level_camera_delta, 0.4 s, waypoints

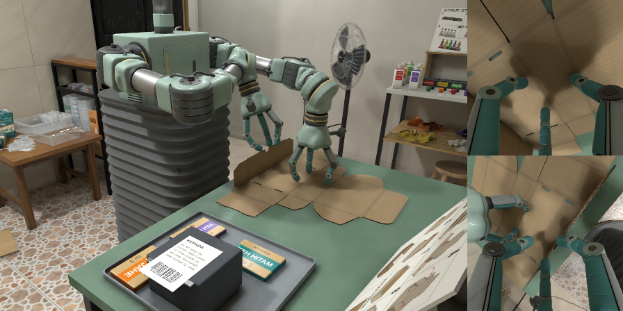R 102 362 988, 34 90 -26, -71 43 56, 43, tips 0 -30 146, 25 15 146, -25 15 146. L 216 429 919, -2 100 1, 79 2 -61, 73, tips 0 53 147, 34 -20 146, -35 -20 147. Base. Camera 454, 0 38 93, 100 -1 0

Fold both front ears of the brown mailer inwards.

R464482493515543493504t500499500i503502501m498501501 L479435551490454498485t500492500i494504500m507504500 B500500500
